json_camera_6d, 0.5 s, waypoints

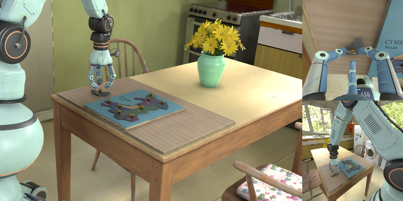R -207 -67 1600, -6 92 38, 30 38 -88, 36, tips 0 -26 146, 23 13 146, -22 13 146. Base. Camera 598, 6 -93 -37
{"arm": {"position": [-0.207, -0.067, 1.600], "rotation": [0.954, -0.058, 0.295, 0.295, 0.376, -0.878], "gripper": 0.036, "thumb": [0.000, -0.026, 0.146], "index": [0.023, 0.013, 0.146], "middle": [-0.022, 0.013, 0.146]}, "base": [0.000, 0.000, 0.000]}

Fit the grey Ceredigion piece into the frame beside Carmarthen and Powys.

{"arm": {"position": [-0.208, -0.049, 1.606], "rotation": [0.955, -0.055, 0.291, 0.290, 0.376, -0.880], "gripper": 0.015, "thumb": [0.000, -0.018, 0.147], "index": [0.015, 0.008, 0.147], "middle": [-0.015, 0.008, 0.146]}, "base": [0.000, 0.000, 0.000]}
